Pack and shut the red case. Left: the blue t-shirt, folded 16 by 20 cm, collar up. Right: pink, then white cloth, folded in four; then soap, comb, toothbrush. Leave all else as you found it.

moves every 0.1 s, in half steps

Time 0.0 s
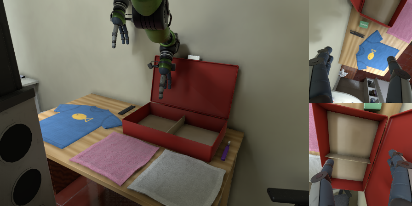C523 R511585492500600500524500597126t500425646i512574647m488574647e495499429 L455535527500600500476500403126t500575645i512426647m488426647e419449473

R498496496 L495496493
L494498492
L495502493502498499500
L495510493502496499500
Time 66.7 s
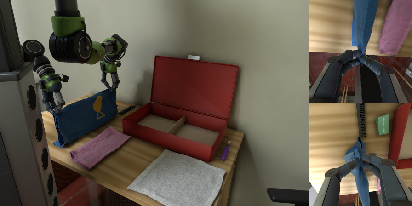C523 R443591514505600498587495450000t500493641i512507644m488508644e433526424 L403591443505600497587495451000t500506642i512494645m488494644e322525395

R510486492502500504500 L508498492
R512480488502500506500 L513496490
R516476487502500506500 L517496489
R516476487504500505500 L516496487
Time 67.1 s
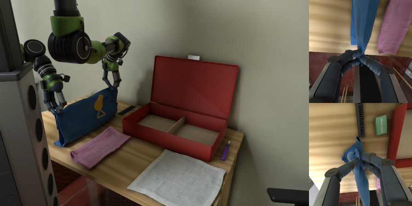C523 R445588513502600499587498450000t500493641i512507644m488508644e433526423 L405591442505600497587495451000t500506642i512494645m488494644e323525395

R514480488 L512496488
R510484492502500504500 L510498492
R507490495501500502500
R501494497
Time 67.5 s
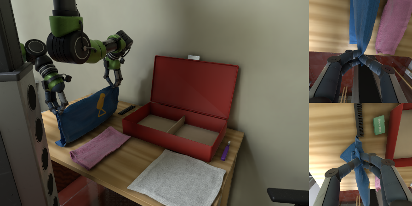C523 R447586512500600500587500450000t500493641i512507644m488508644e432526422 L406591441505600497587495451000t500506642i512494645m488494644e323526396

hold
hold
hold
hold
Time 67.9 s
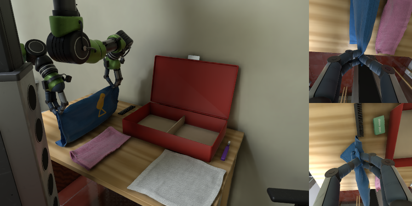C523 R447586512500600500587500450000t500493641i512507644m488508644e432525422 L407591441505600497587495451000t500506642i512494645m488494644e323526396

hold
hold
hold
hold
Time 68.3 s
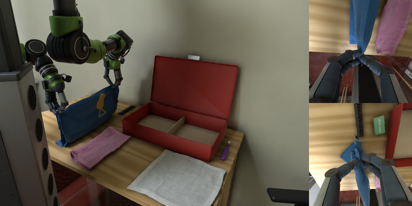C523 R447586512500600500587500450000t500493641i512507644m488508644e432525422 L407591441505600497587495451000t500506642i512494645m488494644e323526396

hold
R499500498 L497500499
R497504499 L497502499
R496512502499500498500 L494508500
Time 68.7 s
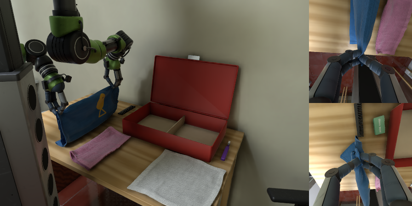C523 R447586512500600500587500450000t500493641i512507644m488508644e432525422 L406591441505600497587495451000t500506642i512494645m488494644e323526396

R493518503498500496500 L492514501
R491524504498500494500 L488520503
R487528505497500493500 L486522504499500498500
R485530506496500491500 L483526507498500494500
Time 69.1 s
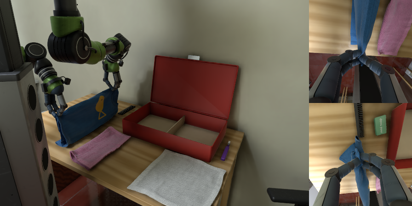C523 R445591513503600498587496450000t500493641i512507644m488508644e433526423 L405594442505600497587494451000t500506642i512494645m488494644e323526396

R482532508494500490500 L480528508497500493500
R480532508494500490500 L479530511496500491500
R477534512494500490500 L479528511494500492500
R477534512495500489500 L477530512494500490500
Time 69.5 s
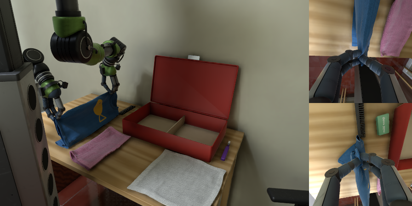C523 R443595514508600495586490451000t500493641i512507644m488508644e434526425 L402598444509599495586489451000t500506642i512494645m488494644e323525395

R475534513495500489500 L475530513494500490500
R475534513494500490500 L473530513495500489500
R473532513494500490500 L473530513496500491500
R473532513494500492500 L473530513496500491500
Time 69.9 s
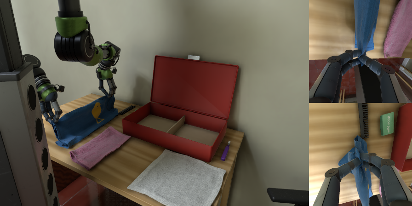C523 R438602517515598491585482451000t500493641i512507644m488508644e434526429 L397604446516598491585482451000t500506642i512494645m488494644e324525395

R473532513496500491500 L473532513494500492500
R473532513495500489500 L472532511494500492500
R473532513495500489500 L473530513494500492500
R474532511494500490500 L472530511496500491500
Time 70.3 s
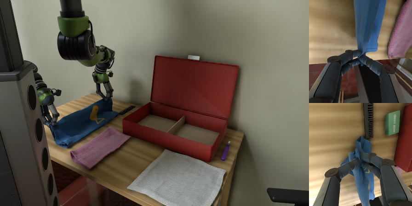C523 R434607519521597488584476452000t500493641i512507644m488508644e435526433 L393609449521597488584476452000t500506642i512494645m488494644e325526396

R475532513494500492500 L473528513496500491500
R475532513494500492500 L473528513496500491500
R473530513496500491500 L475528513494500492500
R473530513496500491500 L473528513494500492500
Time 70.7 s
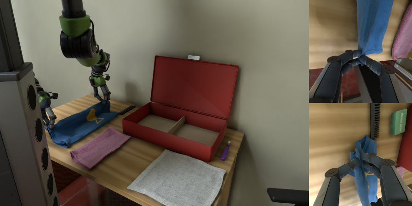C523 R430613521526595485583470453000t500494641i512507644m488508644e434525439 L389614451526595485583470453000t500506642i512494645m488494644e327526398

R473530513496500491500 L473530513494500492500
R473530513496500491500 L473528513494500492500
R473530513494500492500 L473528513496500491500
R473530513494500492500 L471528514496500491500
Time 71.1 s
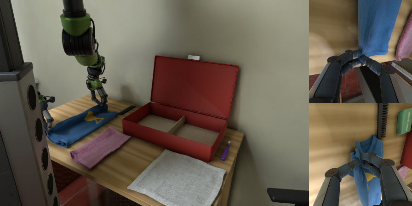C523 R427617523531594483581465453000t500494641i512507644m488508644e432524446 L385618453530594483582465454000t500505642i512494645m488494644e329526402

R473530513494500492500 L471528514496500491500
R476528514496500491500 L473526513494500492500
R477524512497500493500 L477522512495500493500
R482516510498500494500 L482516508496500495500
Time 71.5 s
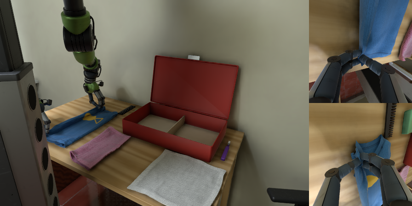C523 R423622526535591480579459455000t500494641i512507644m488508644e430522455 L381622456535592480580460455000t500505642i512494645m488494644e330525409

R487510505 L487510505
L492506501
hold
R499500498
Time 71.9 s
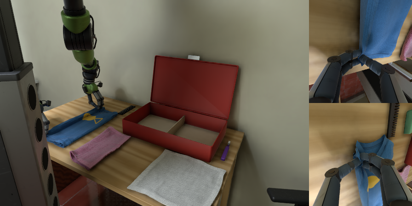C523 R421624527536591479579458455000t500494641i512507644m488508644e429521457 L380624456536591479579458455000t500505642i512494645m488494644e330525411

hold
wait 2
Rt500514493i500489495 L499500498499500498500t500486492i500513494m500513494
R499498498t500513494i500490496m500488495 Lt500494498i500506498m500506498
Rt500511495i500491496m500490496 Lt500506502i500496501m500496501
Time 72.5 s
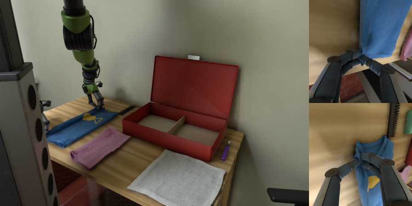C523 R421624527536591479579458455000t500494641i512507644m488508644e429521458 L380624456537591479579458455000t500506642i512494645m488494645e330525412

R497498499t500504499i500497499m500496499 L497498499t500509504i500492502m500492502
R497496499t500492503i500507502m500506501 Lt500514504i500488502m500488502
R496496500t500488504i500510503m500509502 L496496502t500510502
R496496500t500484504i500514503m500513502 L496496502t500508501i500492501m500492501
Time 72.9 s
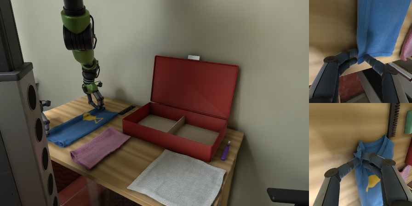C523 R421624527536591479579458455006t500488643i512511645m488512645e428521458 L379624457537591479579458455016t500517646i512484647m488484647e330525412

R496496502t500489502i500510501m500509501 L494496502t500504500i500496500m500496500
R494494502t500492501i500508501m500508501 L494496502t500505500i500495500m500495500
R494494502i500504500m500504500 L494494500
R493494503t500495500i500505500m500506500 L494494500t500506500i500494500m500494500
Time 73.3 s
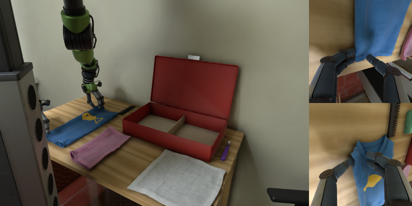C523 R420623527536591479579458455028t500477646i512522647m488522647e428521458 L378623457537591479579458455027t500523646i512479647m488478647e330525412

R494494502m500504500 L494494500
R493490503t500496500i500505500m500505500 L493492503501500502500t500505500i500495500m500495500
R491486504502500504500m500503500 L491488504504500505500
R489482505505500507500t500496500i500504500m500504500 L489482505506500508500t500503500i500496500m500496500
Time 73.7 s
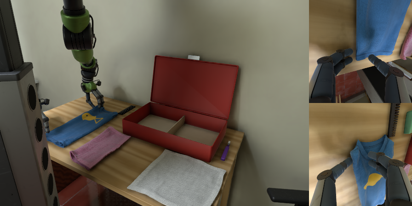C523 R419622528536591480579459455037t500472646i512527647m488527647e428521458 L377622458536591479579458455038t500528646i512473647m488473647e330525411

R488476503506500508500t500497500 L487476505506500510500
R488472503506500510500t500497500i500503500m500503500 L489472505506500510500t500503500i500497500m500497500
R492468501506500510500t500498500 L493470503506500510500
R496468500508500514500t500498500i500502500 L496468502507500512500i500498500m500498500
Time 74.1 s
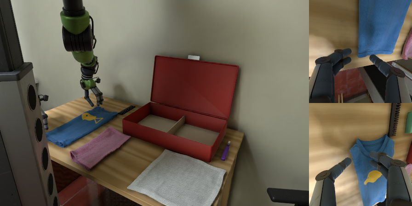C523 R417618529531593483581464453044t500469646i512530647m488530647e429522454 L375618459531594483581465454044t500531646i512470647m488470647e329526405

R500466496509500516500m500501500 L503466501508500514500
R503462492510500518500m500501500 L510462502509500516500t500501500
R505460487510500518500i500501500 L513460501510500518500
R506458484510500518500t500499500i500501500m500501500 L519458503511500517500t500501500i500499500m500499500
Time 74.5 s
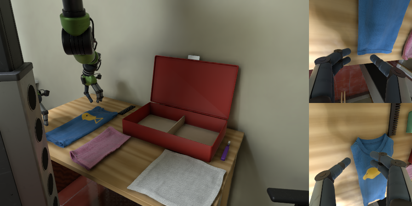C523 R417612529522597487584474452046t500468646i512531647m488531647e431524447 L376612460523597487584474452046t500532646i512469647m488469647e328526400

R506460482511500517500m500501500 L521460504511500517500
R509462481511500517500t500499500i500501500 L524462505511500517500t500501500
R510464478509500516500m500501500 L526464506510500518500
R512466476509500516500t500499500i500501500m500501500 L531466507509500516500i500499500m500499500
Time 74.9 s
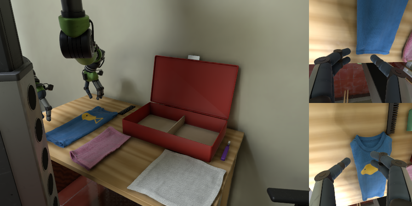C523 R418606526513599493586486451048t500467646i512532647m488532647e433525438 L379606461513599493586485451047t500533646i512468647m488468647e327526398

R512466471509500516500 L538466508509500516500
R517468467509500516500i500501500m500501500 L545468509511500515500t500501500
R517468463509500516500 L551468509511500515500
R515474468508500514500 L544474508508500514500
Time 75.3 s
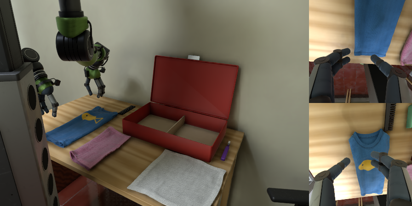C523 R420601521504600498587496450049t500466646i512532647m488532647e434526429 L386601463503600498587496450049t500533646i512468647m488468647e327526399

R510484478 L530482505
R504492490
hold
hold
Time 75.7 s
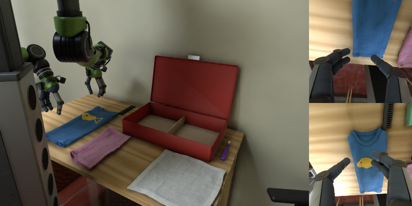C523 R421599519500600500587500450049t500466646i512533647m488533647e434526426 L390599464499600500587500451049t500534646i512468647m488468647e329526401

L499500498
L499500498
R493498499 L493500499 B499499498
R481500501500498500500 L485500500500498500500 B498497496
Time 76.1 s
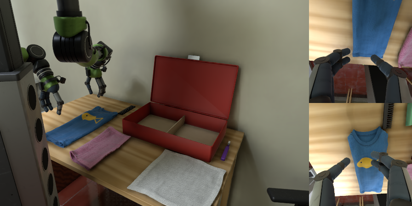C523 R421599519500600500587500450049t500466646i512533647m488533647e434526425 L390599464500600500587500450049t500534646i512468647m488468647e329526401

R468500507500496500500 L475500502500496500500 B497494492
R456500509500494500500 L467500503500494500500 B496491489
R447498513500492500500 L459500506500494500500 B495489487
R437498515500492500500 L453498507500492500500 B494488485
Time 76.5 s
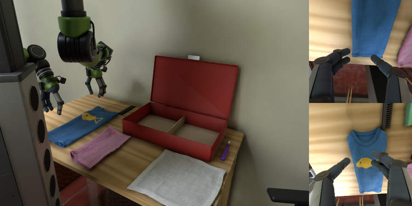C523 R422599519500600500587500450049t500466646i512533647m488533647e439526425 L390599463500600500587500450049t500534646i512468647m488468647e331526400

R429498517500492500500 L447498507502492499500 B493487483
R423498517500492500500 L440498507502492499500 B492486482
R420498516501492502500 L438500506501492502500 B492486483
R423498517501490502500 L440498507501490502500 B493487484
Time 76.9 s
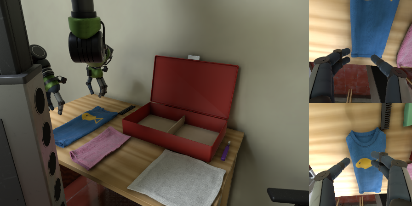C523 R423599519500600500586499450049t500466646i512533647m488533647e446526426 L391599463501600500586500450049t500534646i512468647m488468647e336526398

R428500515 L444500506501490502500 B494488484
R435498516500492500500 L448500506500492500500 B495489486
R444498512500494500500 L457500507500494500500 B495491489
R456498509 L467500503500496500500 B496494492
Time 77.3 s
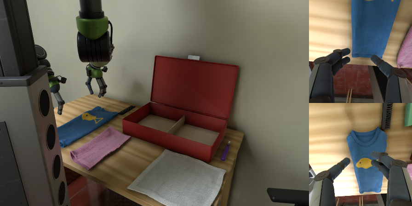C523 R422599519500600500587500450049t500466646i512533647m488533647e451525427 L390599464500600500587500450049t500534646i512468647m488468647e340525395

R469498504503496501500 L476500499 B498496494
R485498500
R493498499 B500500499
R495500498 L497498499 B500500498
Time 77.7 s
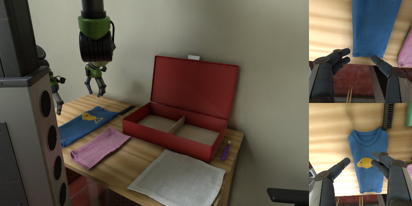C523 R421599519500600500587500451049t500466646i512533647m488533647e452525427 L389599464500600500587500450049t500534646i512468647m488468647e341525395

R490498498500498500500 L495498498500498500500 B500500495
R486498497 L491498495500496500500 B500499493
R480498500500496500500 L489500494 B500499491
R476498499500496500500 L486500493500494500500 B501498490
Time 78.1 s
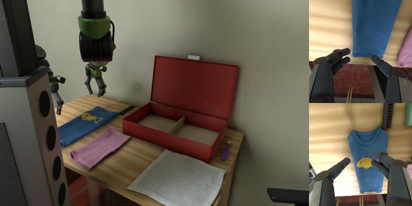C523 R421599519500600500587500450049t500466646i512533647m488533647e453525427 L390599464500600500587500450049t500534646i512468647m488468647e341525395

R470498500500494500500 L482500492500494500500 B501498488
R464498502500492500500 L477498492500492500500 B501498486
R460500502500492500500 L475500491500492500500 B501498484
R456500499500492500500 L472498490501492502500 B501498483
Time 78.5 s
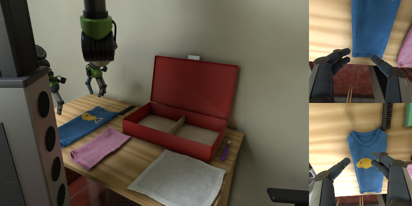C523 R422599519500600500587500450049t500466646i512533647m488533647e454525427 L390599464500600500587500450049t500534646i512468647m488468647e341525395

R452500498500490500500 L470498491501490502500 B501498482
R450498499500490500500 L468498490501490502500 B501498480
R446498501500490500500 L467500488500488500500 B501497479
R442498502500488500500 L466500490500488500500 B501497478
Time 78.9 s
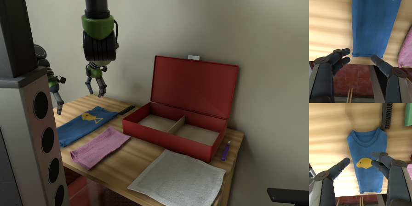C523 R422599519500600500586500450049t500466646i512533647m488533647e455524427 L390599464500600500587500450049t500534646i512468647m488468647e342524395

R440498501501488502500 L465500489500488500500 B502497477
R438498502501488502500 L462500487500488500500 B502497476
R435500501500488500500 L460500488500488500500 B502497475
R435500501500488500500 L458500487500488500500 B501497475
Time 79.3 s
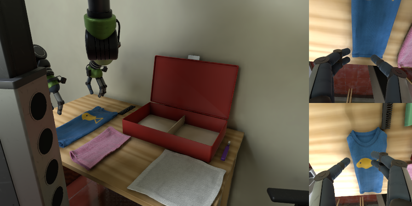C523 R422599519500600500586500450049t500466646i512533647m488533647e457524428 L390599464500600500587500450049t500534646i512468647m488468647e343523395

R434498502500486500500 L460498486500488500500 B501497475
R433498500501486502500 L457500485501488502500 B501496475
R433498500501486502500 L460498486501486502500 B502496475
R434498502501486502500 L460498488501486502500 B502497475
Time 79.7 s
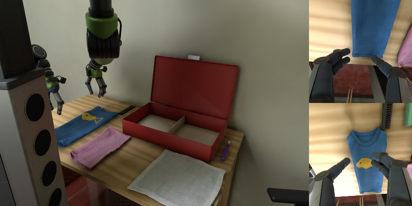C523 R422599519500600500587500450049t500466646i512533647m488533647e458523429 L390599464500600500586500450049t500534646i512468647m488468647e345522395

R435498501500488500500 L460500488500486500500 B502497475
R436498503500488500500 L459500489500488500500 B501497475
R435498501500488500500 L458500487500488500500 B501497476
R437498500500488500500 L462498486502488499500 B501497477
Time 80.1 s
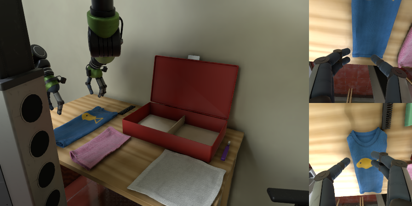C523 R422599519500600500587500450049t500466646i512533647m488533647e459521429 L390599464500600500586500450049t500534646i512468647m488468647e348521394

R439498499500488500500 L463498485500488500500 B502497477
R444498500500488500500 L465500489501488502500 B502497478
R446500501501488502500 L468500490501490502500 B501497480
R449498502501490502500 L468500490501490502500 B501497481
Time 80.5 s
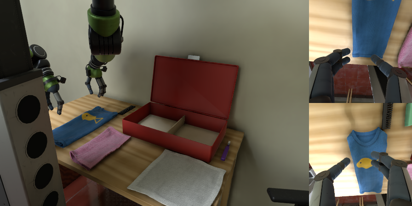C523 R422599519500600500587500450049t500466646i512533647m488533647e459520430 L390599464500600500587500450049t500534646i512468647m488468647e351519393

R452498498500490500500 L469498489500490500500 B501498482
R457496501500492500500 L472498490500492500500 B501498484
R460498502500492500500 L475500491500492500500 B501498486
R463500500500494500500 L480500493500494500500 B501498487
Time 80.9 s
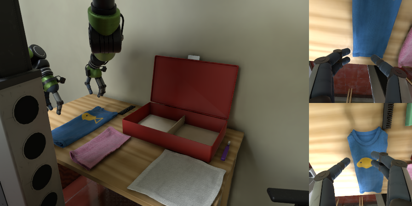C523 R421599519500600500587500451049t500466646i512533647m488533647e459518431 L389599464500600500587500450049t500534646i512468647m488468647e355518392

R470500500501494502500 L482500494500494500500 B501499488
R474500500 L485498495500494500500 B500499490
R480498498500496500500 L486498493 B500499493
R484498498500496500500 L489498494 B500499495
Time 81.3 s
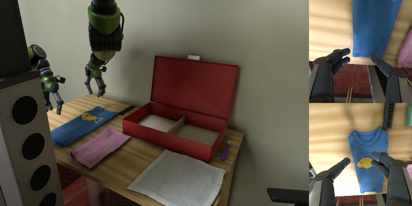C523 R421599519500600500587500450049t500466646i512533647m488533647e459517431 L389599464500600500587500451049t500534646i512468647m488468647e358517392

R488498498 L493500494501498502500 B500500497
R493498499 L497500497
hold
hold
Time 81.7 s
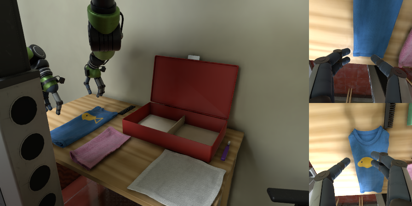C523 R420599519500600500587500451049t500466646i512533647m488533647e458517431 L389599463500600500587500451049t500534646i512468647m488468647e358517392

hold
hold
R504500494502498499500 L500500500502504499500
R506500489503494501500 L500500504501508497500
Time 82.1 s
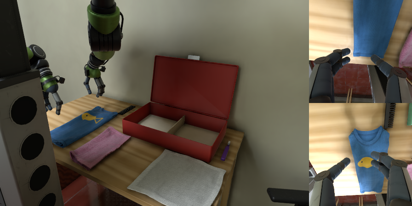C523 R420599519500600500587500451049t500466646i512533647m488533647e458517431 L389599464500600500587500450049t500534646i512468647m488468647e358517391

R510502478504486500500 L496502512504514494500
R517504469507480501500 L494504518506522493500
R523506460509472501500 L493506525507528491500
R525506455511468500500 L493506529509534490500
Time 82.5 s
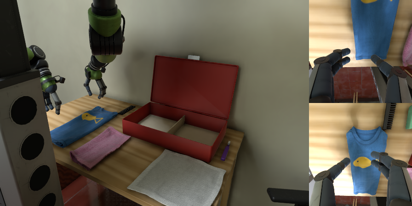C523 R422600514499600504592502462049t500466646i512533647m488533647e460519426 L388600467504600503580498440049t500534646i512468647m488468647e360518394

R526508453511464500500 L493506531508536488500
R525508451511464500500 L495508530510538487500
R524508453513464499500 L496508532510540487500
R522508454513464501500 L498508531510540487500
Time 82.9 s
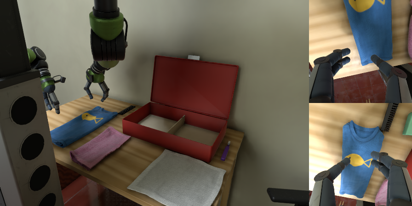C523 R427601507498599511598504481049t500466646i512533647m488533647e464522418 L387602472512599507565497424049t500534646i512468647m488468647e363520399

R520508455513464501500 L498508531510540487500
R518508456512464502500 L500508530510538487500
R517508456511464500500 L503508529510538487500
R515510457511464500500t500501500i500499500m500499500 L505508528510538487500t500499500
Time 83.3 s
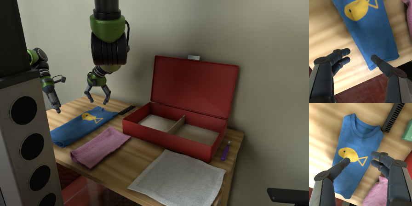C523 R429603501495599516600505500049t500466646i512533647m488533647e466524411 L387603477520598508549497413049t500534646i512468647m488468647e365522406

R512510460511462500500 L509508527508540488500
R511510463513462499500 L510508528509540490500
R509508464512460497500 L513508527510540492500
R506508463512460497500 L516510528510540494500
